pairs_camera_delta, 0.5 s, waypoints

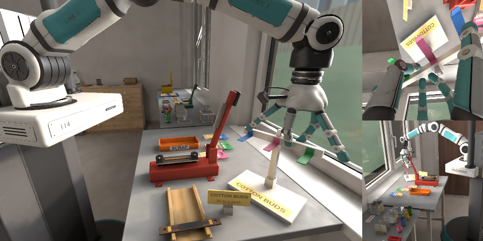R 299 51 451, 2 94 34, 77 -23 59, 27, tips 0 -21 147, 106 -34 135, 13 17 146, -13 17 147, -107 -34 135. Base. Camera 386, -2 -95 -32

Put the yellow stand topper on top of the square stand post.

position x=-55 y=-3 z=-55 rotation rx=-1.0 ry=-14.9 rz=-6.8 grip=-1 thumb thumb_x=+0 thumb_y=+0 thumb_z=+0 index index_x=+6 index_y=-2 index_z=-4 middle middle_x=+0 middle_y=+0 middle_z=-1 ring ring_x=+0 ring_y=+0 ring_z=+0 little little_x=-4 little_y=-2 little_z=-3 | base forward=+0 left=+0 turn_left=+0.0
